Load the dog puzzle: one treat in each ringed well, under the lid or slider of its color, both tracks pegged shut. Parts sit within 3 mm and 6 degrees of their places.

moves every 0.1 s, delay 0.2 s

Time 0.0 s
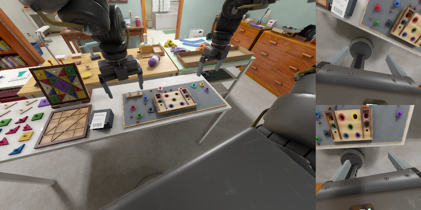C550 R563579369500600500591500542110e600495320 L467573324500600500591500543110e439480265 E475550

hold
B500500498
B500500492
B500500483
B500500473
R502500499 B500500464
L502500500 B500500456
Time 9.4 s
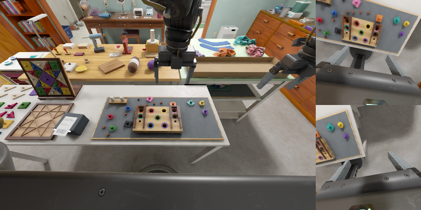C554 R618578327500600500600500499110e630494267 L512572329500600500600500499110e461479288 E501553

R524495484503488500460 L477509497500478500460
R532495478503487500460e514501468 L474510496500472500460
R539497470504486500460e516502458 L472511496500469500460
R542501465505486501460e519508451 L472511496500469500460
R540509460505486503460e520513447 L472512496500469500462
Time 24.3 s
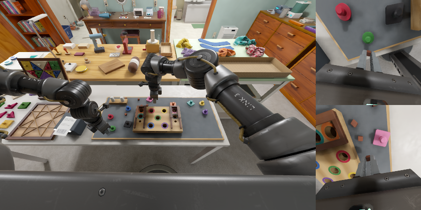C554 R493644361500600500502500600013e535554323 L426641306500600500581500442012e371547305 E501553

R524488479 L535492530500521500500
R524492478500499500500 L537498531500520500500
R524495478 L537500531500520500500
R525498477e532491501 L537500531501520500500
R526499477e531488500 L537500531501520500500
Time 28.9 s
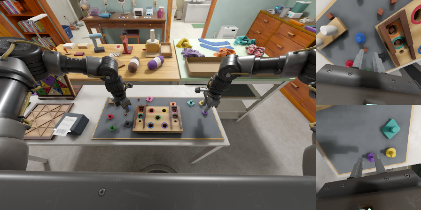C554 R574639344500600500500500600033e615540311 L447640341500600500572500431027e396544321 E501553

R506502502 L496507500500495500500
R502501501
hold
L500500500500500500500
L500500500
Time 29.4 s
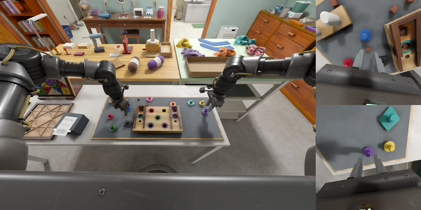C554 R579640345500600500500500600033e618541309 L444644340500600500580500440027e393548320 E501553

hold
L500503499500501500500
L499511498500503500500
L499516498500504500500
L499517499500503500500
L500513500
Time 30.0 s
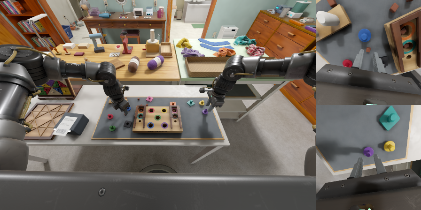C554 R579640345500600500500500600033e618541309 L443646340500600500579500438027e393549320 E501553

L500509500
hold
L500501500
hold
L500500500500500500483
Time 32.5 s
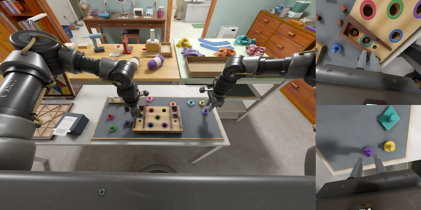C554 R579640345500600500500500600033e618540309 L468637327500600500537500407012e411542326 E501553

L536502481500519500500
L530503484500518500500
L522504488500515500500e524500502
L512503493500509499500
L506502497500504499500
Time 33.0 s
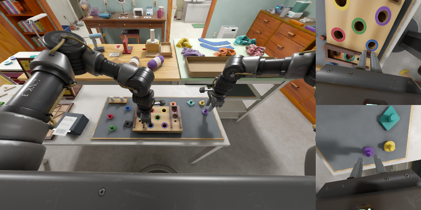C554 R579640345500600500500500600033e618540309 L484638318500600500506500400012e429543328 E501553

L501502499
hold
hold
hold
L500506500500501501500
L500513500
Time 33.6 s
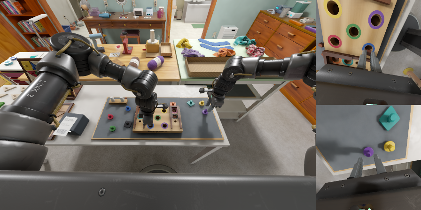C554 R579641345500600500500500600033e618541309 L486640317500600500501500400012e433544328 E501553

L500516499
L500513500
L500509500
L500505500500500500506
hold
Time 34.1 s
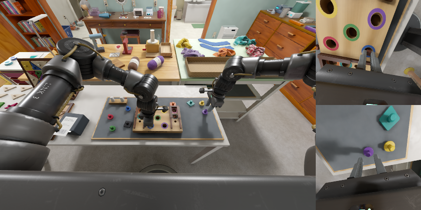C554 R579641345500600500500500600033e618541309 L486645317499600500500500400012e434548329 E501553

hold
hold
hold
hold
L499493500
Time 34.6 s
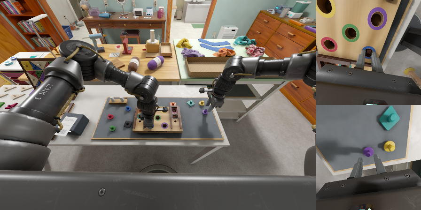C554 R579641345500600500500500600033e618541309 L486646317499600500500500400018e434550329 E501553

L498486501500499500500
L493480508500492499500
L487479516500485500509
L481482523500481500500
L478486527500480500500
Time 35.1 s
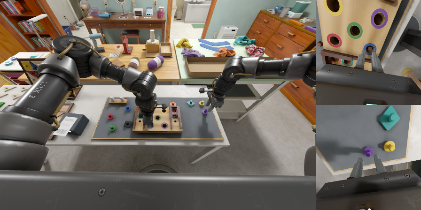C554 R579641345500600500500500600033e618541309 L485641319500600500506500400018e432546329 E501553

L476492529500480500500e473493497
L476494530500480500500e477492496
L476496530500480500500e479495496
L476497529500480500500
L475499530500480500500
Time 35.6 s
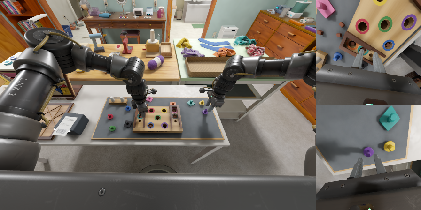C554 R579640345500600500500500600033e618540309 L474635332500600500538500408027e420541327 E501553

L475500530500480500500
L476500530501480500500
L476500529501480500500
L476500529500480500500
L475500530500480500500
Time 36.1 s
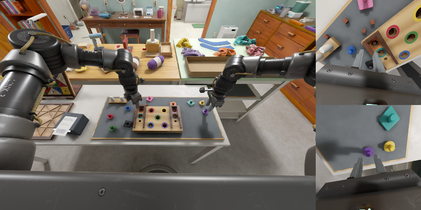C554 R579640345500600500500500600033e618540309 L462634347500600500567500426027e411541325 E501553

L476500530500481501500
L476500529500481501500
L476501530501480500500
L475501530501479500500
L475502529501480500500e503501501
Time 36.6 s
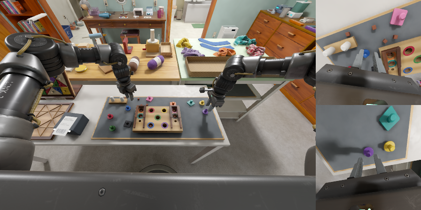C554 R579640345500600500500500600033e618540309 L451634361500600499587500451027e408543325 E501553

L476502529500481500500e506501502
L481503525500482500500e507505503
L486503518500485500500
L492503511501490501500
L495502506501495501500
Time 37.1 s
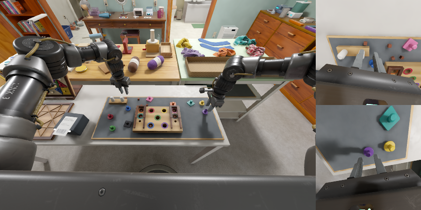C554 R579641345500600500500500600033e618541309 L440636374501600499598499482027e409546325 E501553

L498501502
hold
hold
L499507499500499500500
L498515499500497500500
L498521499500496500500
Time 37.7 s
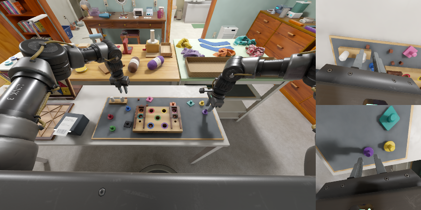C554 R579641345500600500500500600033e618541309 L438637376500600500599500489027e410548326 E501553

L498521499500496500500
L499523499
L500525499
L501521500
L500514500
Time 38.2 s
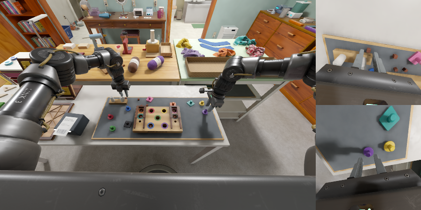C554 R579641345500600500500500600033e618541309 L437647376500600500600500494027e411554326 E501553

hold
hold
hold
L500500500500500499483
L500500500
L500500500
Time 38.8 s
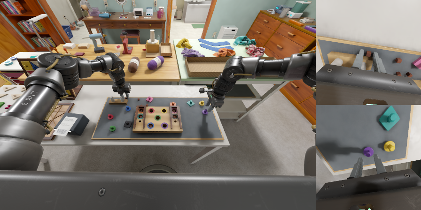C554 R579641345500600500500500600033e618541309 L437652376500600500600500494027e412558326 E501553

hold
hold
hold
L500493500
L500487500
L500480500
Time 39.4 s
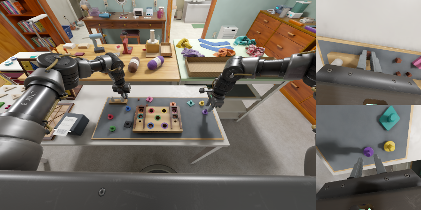C554 R579641345500600500500500600033e618541309 L437652376500600500600500494012e412558326 E501553

L500478499500501500500
L501473499500507500500
L504470497500515500500e498475498
L509471494500520501500e499473499
L515475490500521501500
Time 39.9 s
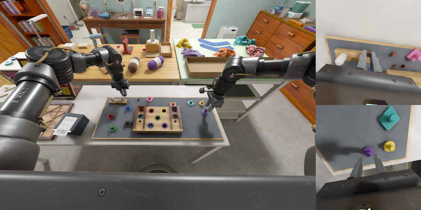C554 R579641345500600500500500600033e618541309 L437642376501600500599499488012e410552326 E501553

L521485486500521500500
L525494483499521500500
L527500482499520500500
L528500483500520500500
L529500482500521500500
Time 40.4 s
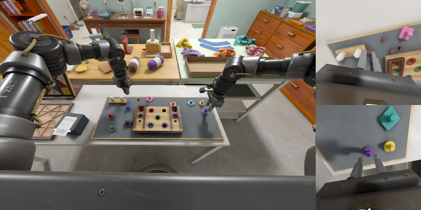C554 R579640345500600500500500600033e618541309 L446633370500600500589500454012e410543325 E501553

L528499482500521500500
L528500482499520500500
L527500482499520500500
L528500482500520499500e515494502
L528500482500521499500
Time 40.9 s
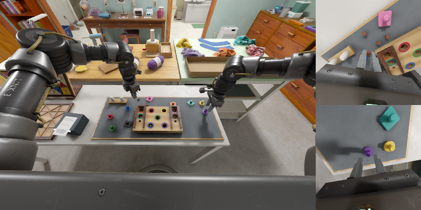C554 R579640345500600500500500600033e618541309 L460633362500600500568500427012e415541326 E501553

L528501481500521500500
L528503481500521500500
L528503482500520500500
L528504483500520500500
L527506483500520500500
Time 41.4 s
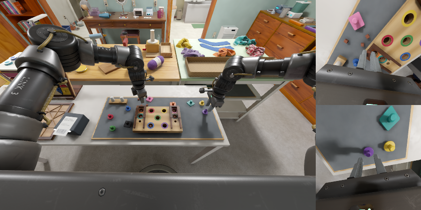C554 R579641345500600500500500600033e618541309 L473634353500600500539500408012e423539327 E501553

L526508483500520500500
L522510485500519500500
L516510489500516500500
L510509494500511500500
L504505498
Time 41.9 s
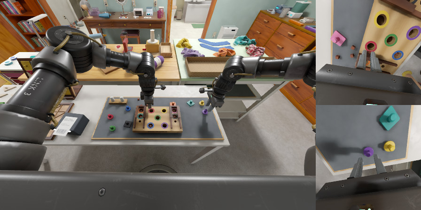C554 R579641345500600500500500600033e618541309 L486637345499600500507500400012e433541328 E501553

L501503499
Le500498500
hold
hold
hold
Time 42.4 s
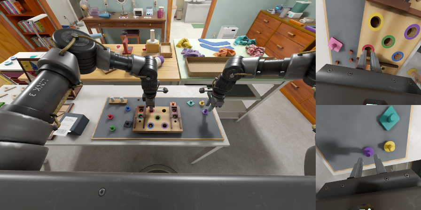C554 R579641345500600500500500600033e618541309 L488640344500600500500500400012e436542328 E501553

L500506500
L500513500499501499500
L500516500
L499513500
L499508500
L500505499501500500506
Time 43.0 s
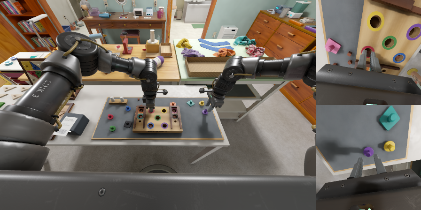C554 R579641345500600500500500600033e618541309 L488644344500600499500499400012e436545328 E501553

L500502500
hold
hold
hold
hold
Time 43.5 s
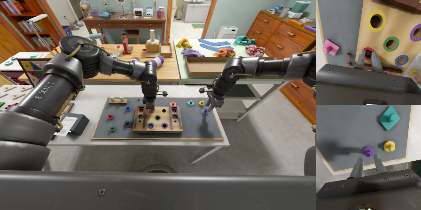C554 R579641345500600500500500600033e618541309 L487646344500600500500500400018e436547329 E501553

L500493500
L498486501
L491480510500499500500
L482480520500499500509
L473486531
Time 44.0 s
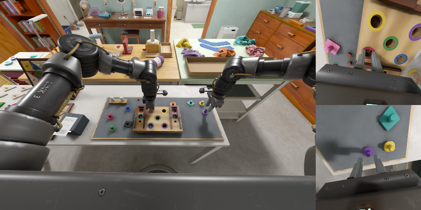C554 R579641345500600500500500600033e618541309 L487644344500600500500500400018e436545328 E501553

L467494537e487494499
L465500540499499500500e488497499
L464502541
L467506537
L470510533
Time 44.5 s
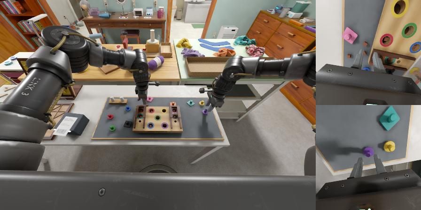C554 R579641345500600500500500600033e618541309 L475638358500600500501499400027e429540328 E501553

L478512525
L485512516
L493510507
L497506503501499501500
hold
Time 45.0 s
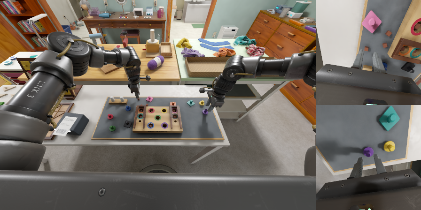C554 R579640345500600500500500600033e618541309 L462642372501600499501499400027e428545328 E501553

L500501500
hold
hold
L500507500
L501514500
L501518499
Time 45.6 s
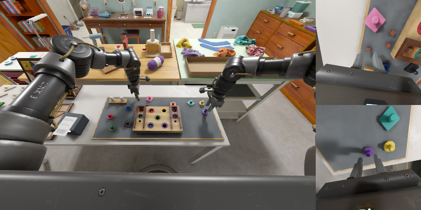C554 R579640345500600500500500600033e618541309 L461644373500600500502500400027e429546328 E501553

L500516500
L499511500
L500506500
L500502500
hold
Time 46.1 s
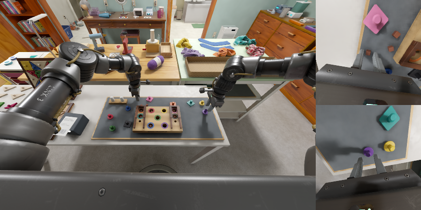C554 R579640345500600500500500600033e618541309 L461651373500600499502499400027e430552329 E501553

hold
L500500500500500499483
hold
hold
hold
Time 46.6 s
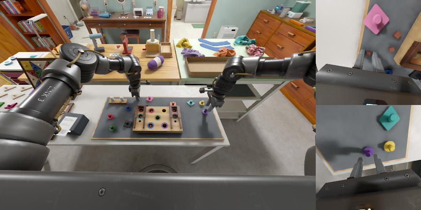C554 R579640345500600500500500600033e618541309 L461652373500600500502500400016e430552329 E501553

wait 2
L500493500
L501486498
L506476492
L513472484500501500500
L521473474e496474498
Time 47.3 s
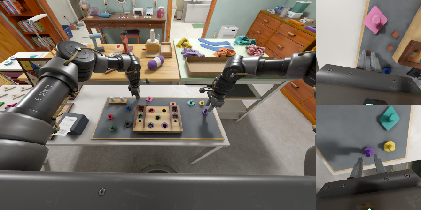C554 R579640345500600500500500600033e618541309 L462648373500600500502500400012e429550328 E501553

L527479468
L530486464
L532491463
L531496462
L532498461500501500500
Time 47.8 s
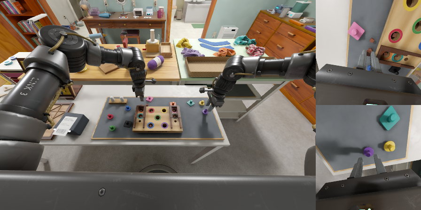C554 R579640345500600500500500600033e618541309 L473638360500600500501500400012e428540328 E501553

L532500461
L532501462
L530502464
L528503466e524501499
L523503472
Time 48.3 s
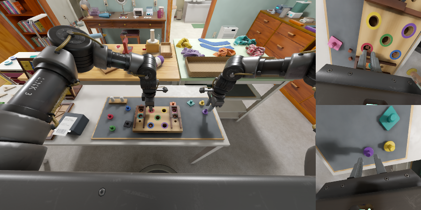C554 R579640345500600500500500600033e618541309 L488637341500600500501500400012e434540328 E501553

L517503480
L509503489
L504503494499501500500
hold
hold
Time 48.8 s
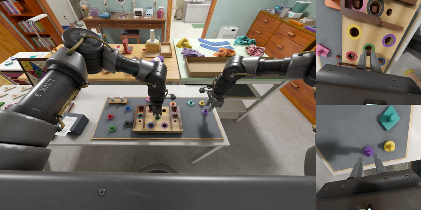C554 R579640345500600500500500600033e618541309 L497639331500600500501500400012e443542328 E501553

hold
L500507500
L500513500501500500500
L500516500
L500512501
L500508500
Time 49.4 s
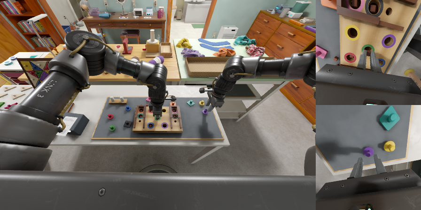C554 R579640345500600500500500600033e618541309 L497642330500600500500500400012e444544328 E501553

L500505500500500500506
hold
hold
hold
hold
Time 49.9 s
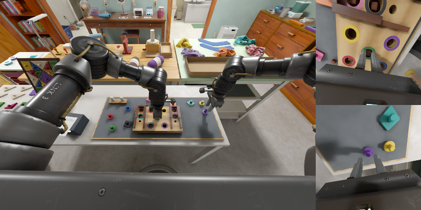C554 R579640345500600500500500600033e618541309 L497646331500600500500500400018e444547328 E501553

hold
L500493500
L499487501500501499500
L495484505500507499500
L489487509500514500503
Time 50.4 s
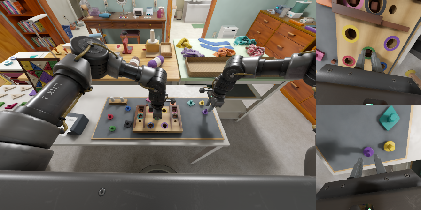C554 R579640345500600500500500600033e618541309 L497645331500600500500500400018e444547328 E501553

L485491514500518501500
L483494516500519500500
L483496516500519500500
L482497516500519500500
L483498516500520500500e490490499
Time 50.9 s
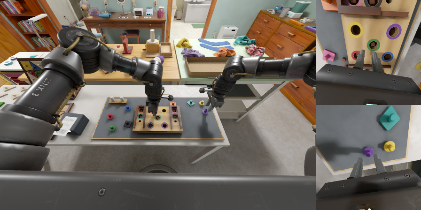C554 R579640345500600500500500600033e618541309 L493639335500600500478500402021e439541328 E501553

L483498516500519500500
L483499517500519500500
L483499517501519500500
L483500516500519500500
L483500516500519500500
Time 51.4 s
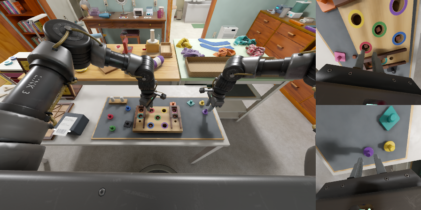C554 R579640345500600500500500600033e618541309 L484638343500600500448500414021e434537328 E501553

L483501516500520500500
L482501516501520500500
L483501517501519500500
L483502516500519500500
L484503515500518500500e493506501
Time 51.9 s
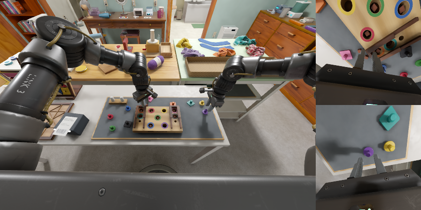C554 R579640345500600500500500600033e618541309 L476639351501600500423500436021e429535327 E501553

L485503514500515500500
L490503509500509500500
L494503505
hold
L500500500501501500500
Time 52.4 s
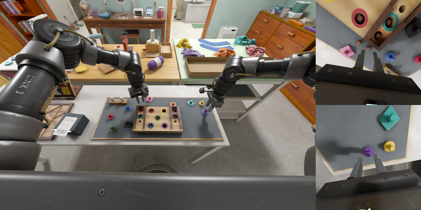C554 R579641345500600500500500600033e618541309 L469640358500600500409500458021e426537327 E501553

hold
L500500500500500500500
L500500500
hold
hold
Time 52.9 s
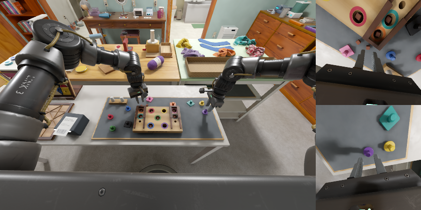C554 R579641345500600500500500600033e618541309 L468641358500600501409501459021e426537327 E501553

L500511500500498500500
L501521501500496500500
L500527500500496501500e503526503
L500523501e501526502
L500516500500499500500
